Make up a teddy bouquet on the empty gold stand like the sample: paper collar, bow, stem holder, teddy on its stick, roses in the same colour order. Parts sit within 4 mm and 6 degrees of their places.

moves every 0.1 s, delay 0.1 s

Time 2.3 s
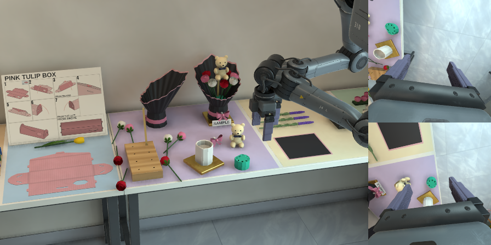C531 R577760696500600500522500403094e657707723 L560739635500600500522500402094e634708590

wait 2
Le495499494
Le492498491
Le492498492
Le492498493
hold
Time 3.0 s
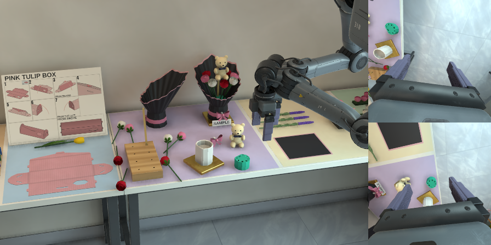C531 R577760696500600500522500403094e657707723 L560739635500600500522500403094e631708586

hold
hold
hold
B502502497
B505505492
B510508486
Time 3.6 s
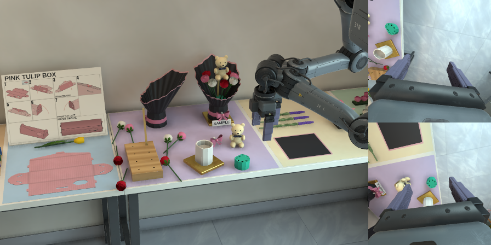C531 R577760696500600500522500402094e658707722 L560739635500600500522500402094e629708585

B514511480
B517515474
B521518468
B525521463
B528524459
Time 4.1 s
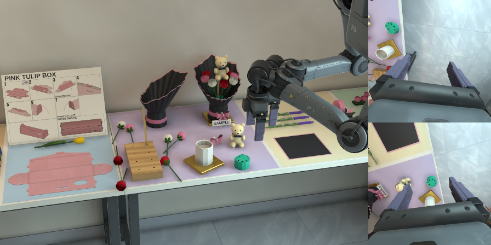C531 R576760694500600500512500401094e658707710 L552739635500600500512500401094e615708578

B532526454
B535528449
B538531444
B541533440
B544535436
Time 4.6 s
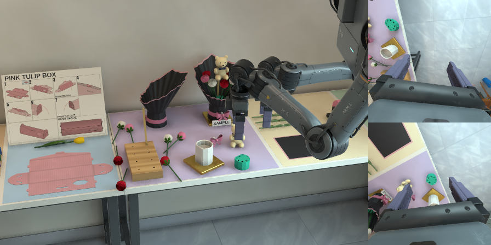C531 R571760690500600500493500400094e655707689 L537739637500600500492500400094e586708568

B547537432
B549539429
B551540426
B553541424
B555542422
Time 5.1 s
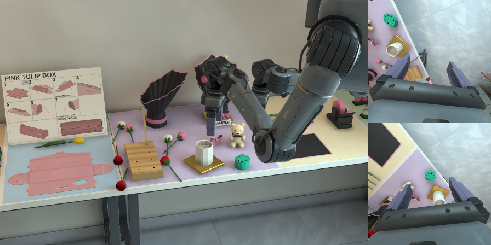C531 R565760687500600500466500406094e645707663 L517739644500600500466500406094e545708565

B556543420
B556543419
B557544418
B558544417
B558544417
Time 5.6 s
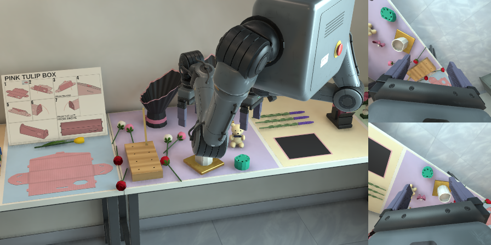C531 R556760685500600500438500421094e624707637 L497739660500600500438500421094e499708576

B557544418
B557544419
B556543420
B555542421
B553541423
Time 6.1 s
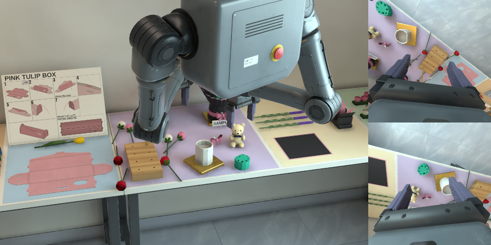C531 R546760686500600500417500444094e597707619 L483739681500600500417500444094e459708600

B552541426
B550539429
B547537431
B544535435
B542534439
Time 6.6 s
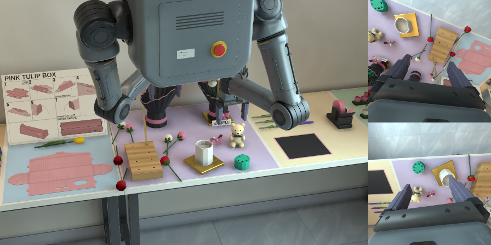C531 R539760690500600500405500470094e570707612 L477739702500600500405500470094e432708631

B540532442
B536529447
B533527452
B529525457
B526522462
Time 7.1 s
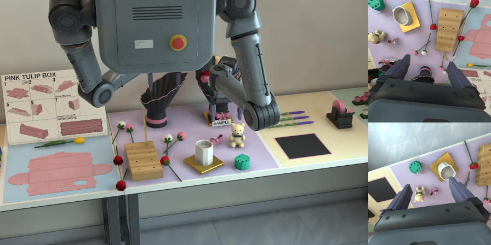C531 R535760693500600500400500490094e549707611 L476739718500600500400500490094e418708657

B522518467
B518515472
B515513478
B511510484
B507506490
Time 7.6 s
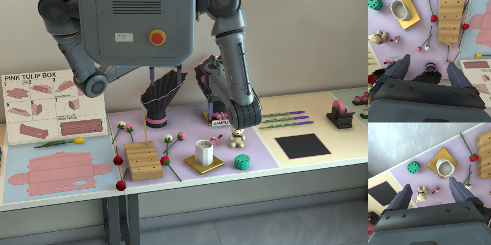C531 R533760696500600500400500501094e539707612 L477739727500600500400500501094e413708671

B503502495
hold
hold
hold
hold
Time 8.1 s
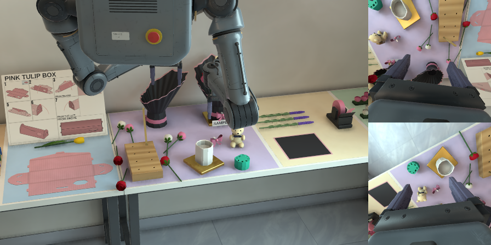C531 R533760696500600500400500503094e538707612 L477739728500600500400500503094e412708672

R498502500500494500494
R495505500500487500500
R492508500500480500500
R489510501500472500500
R486511501500467500500
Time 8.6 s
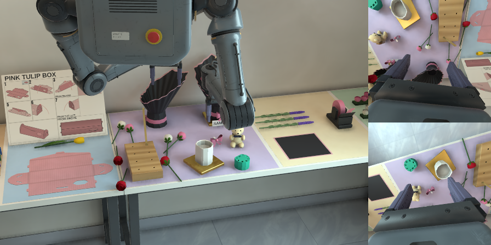C531 R529763696500600500404500472088e534708611 L477739728500600500400500503094e412708672

R485511500500464500500
R485512501500463500500
R485512501500463500500
R486513501501463500500
R487514500501464501500
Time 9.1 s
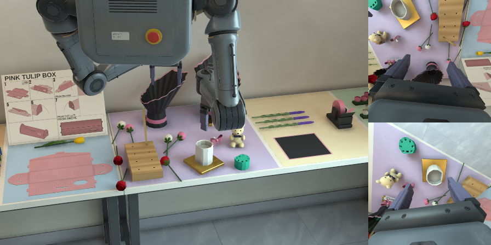C531 R521770697500600500446500416088e527708609 L477739728500600500400500503094e412708672

R488516500500464500500
R489518501500465500500
R493520501500469500500
R494523500500474500500
R496522500500483500500
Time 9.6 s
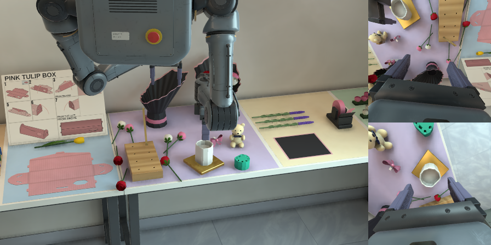C531 R516781697500600500505500400088e523708609 L477739728500600500400500503094e412708672

R499519500500492500500
R500512500501497500500
R500506500
hold
hold
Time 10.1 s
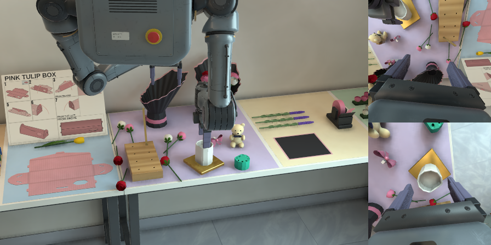C531 R516787697500600500513500401088e521708610 L477739728500600500400500503094e412708672

hold
R500500500
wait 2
R500509500e492501503
R500519499499500500500e489502506
R499526499e492503507
R501527500
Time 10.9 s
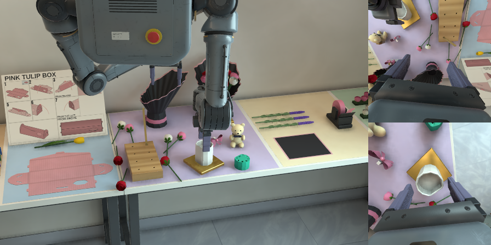C531 R515794697500600500513500401088e518709612 L477739728500600500400500503094e412708672

R501521500
R500513500
R500506500
R500502500
hold
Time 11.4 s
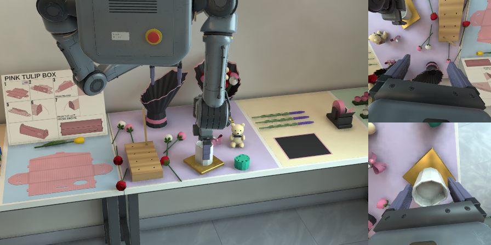C531 R516801697500600500513500401088e516710614 L477739728500600500400500503094e412708672

R500500500500500500460
R500500500500500500460
R500500500500500500460
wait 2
R500500500500500500467
hold
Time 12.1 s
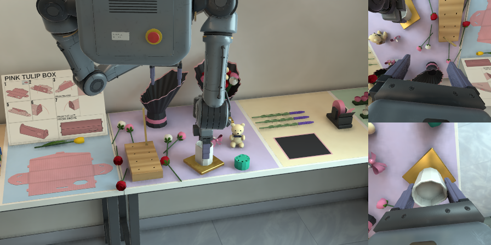C531 R516801697500600500513500401072e516710614 L477739728500600500400500503094e412708672

hold
R500499500
R500498500
R500496500500498500500
R500495501500495500500
R500494501500487500500
R500493502500479500500
R500493503500471500500
R500494504500465501500
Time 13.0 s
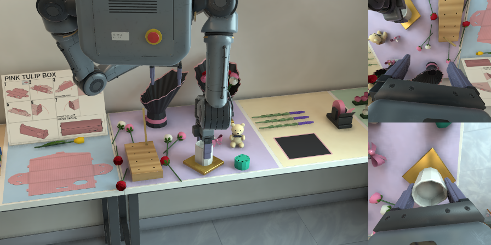C531 R516800697501600500536499407073e522710614 L477739728500600500400500503094e412708672

R500494504500463501500
R500495503500462500500e515500504
R499496503500461500500
R499497503500461500500
R500497503500461500500
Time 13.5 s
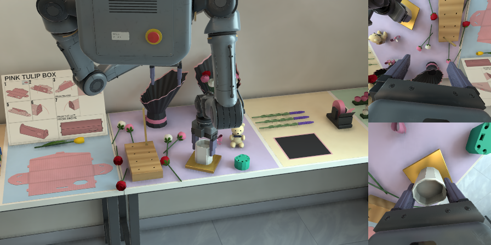C531 R515799698500600500588500453071e531710617 L477739728500600500400500503094e412708672

R500497502500461500500
R499497502500460500500e518499510
R499497502500460500500
R499498502500460500500e525498518
R500497503500460500500e531496524
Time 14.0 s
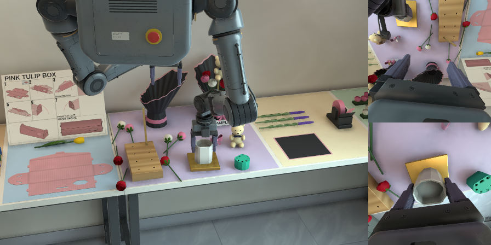C531 R515799699500600501597500524074e544709624 L477739728500600500400500503094e412708672

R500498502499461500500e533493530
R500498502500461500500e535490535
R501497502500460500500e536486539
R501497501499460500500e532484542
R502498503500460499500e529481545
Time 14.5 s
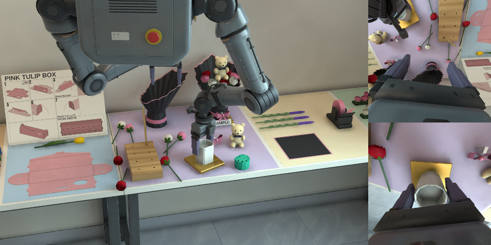C531 R514799700499600500556500583075e562703643 L477739728500600500400500503094e412708672

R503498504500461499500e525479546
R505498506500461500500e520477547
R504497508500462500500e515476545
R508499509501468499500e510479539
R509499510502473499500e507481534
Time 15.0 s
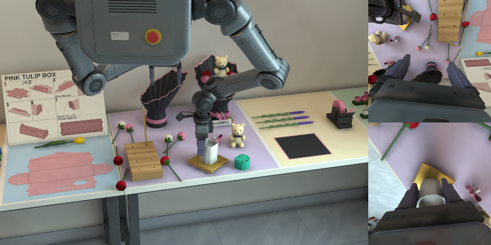C531 R513799699499600499487501599062e572692666 L477739728500600500400500503094e412708672

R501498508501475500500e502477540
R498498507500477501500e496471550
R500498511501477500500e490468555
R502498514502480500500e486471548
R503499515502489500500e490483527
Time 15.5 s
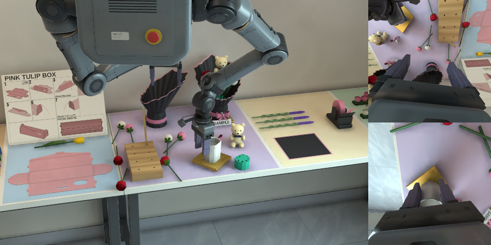C531 R513799698500600498444501583041e569678690 L477739727500600500400500503094e412708672

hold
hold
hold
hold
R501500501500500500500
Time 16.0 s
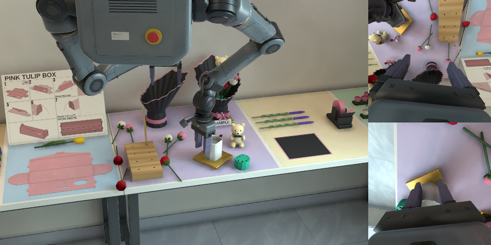C531 R514799701500600499439501580040e568676692 L477739728500600500400500503094e412708672

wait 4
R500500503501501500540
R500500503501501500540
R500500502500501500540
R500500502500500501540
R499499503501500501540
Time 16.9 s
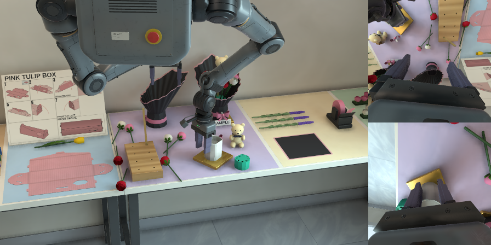C531 R515799700500600498439501579047e569676692 L477739728500600500400500503094e412708672

R499500501501501500530
hold
R497500500
R498496500
R498490499e500491508
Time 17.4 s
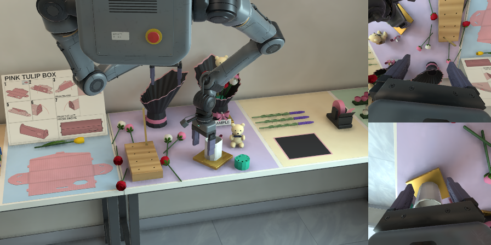C531 R515799701500600499440501580084e569676692 L477739728500600500400500503094e412708672

R499483499500502500500e503486510
R499477499500505500500
R500476497500513500500
R500480499500523500500
R501487500499532500500
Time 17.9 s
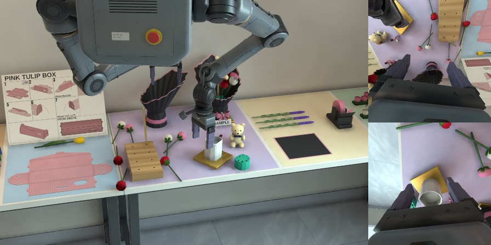C531 R514788700500600500452500588084e573670693 L477739728500600500400500503094e412708672

R503493501500539500500
R504497502500542500500e508507484
R505499503500543500500
R505500504500544499500
R506500504500544499500
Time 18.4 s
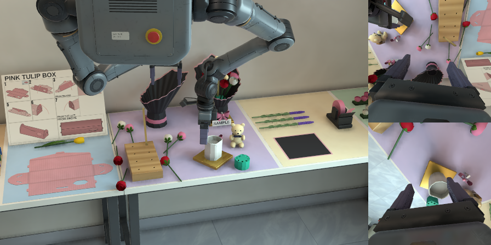C531 R516785701500600500527501596084e577673685 L477739728500600500400500503094e412707672

R506500504500544500500
R507501504500543500500
R507502505501544500500
R506502505501544500500
R507501505500543500500
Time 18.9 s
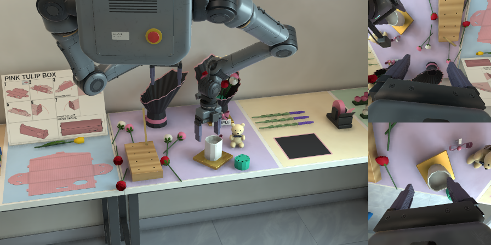C531 R520786703500600500590500544084e580676679 L477739728500600500400500503094e412707672

R507501505500543500500
R507502505500544500500
R506502504500543500500
R505501504501539500500
R505500504501533500500
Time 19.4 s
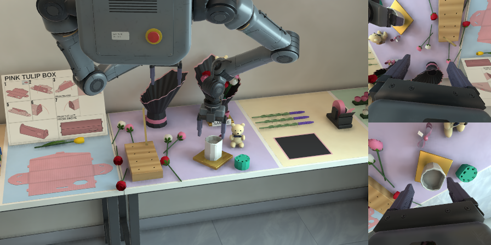C531 R523786706500600500593500463084e581679673 L477739728500600500400500503094e412707672

R504500502500523500500
R502500501500513500500
R500500500500506500500
hold
hold
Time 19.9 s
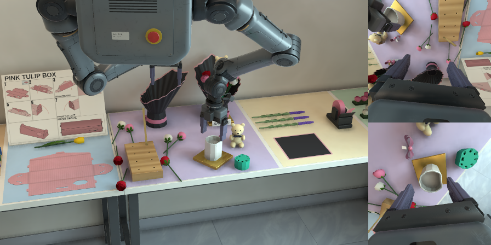C531 R525787707500600501577500436084e581680672 L477739728500600500400500503094e412707672

hold
R500503500500501500500
R501507499500502500500
R501516499
R500523499500501500500
R499524499
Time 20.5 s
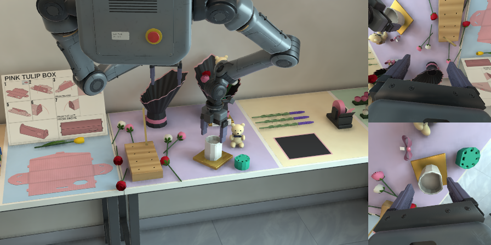C531 R525792706500600501576500435084e579682671 L477739728500600500400500503094e412707672

R500522500e491507504
R500516501
R500509501500500500500
hold
R500501500
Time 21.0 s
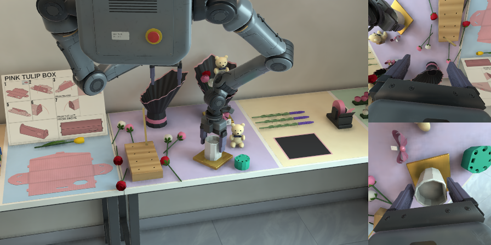C531 R525801706500600500576500435084e576685673 L477739728500600500400500503094e412707672

R500500501500500500460
R500500500500500500460
R500500500500500500460
R500500500
R500499500500500500460
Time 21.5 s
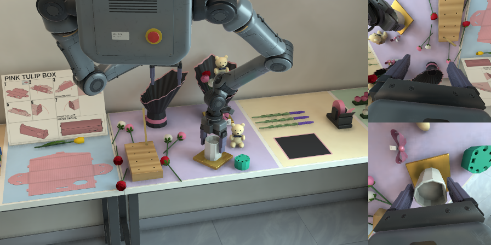C531 R525801706500600500576500435070e576685673 L477739728500600500400500503094e412707672

R499499501500500500462
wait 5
R499497501
R499495501
R498491500
R498487500
